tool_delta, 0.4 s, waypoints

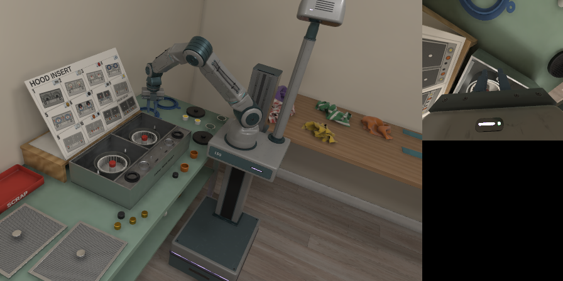R -177 848 1468, 0 100 -1, 97 1 23, 23. Base. Camera 1834, 9 56 83, 99 -16 0

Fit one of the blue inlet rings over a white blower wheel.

R619535499500501453500 B500500500
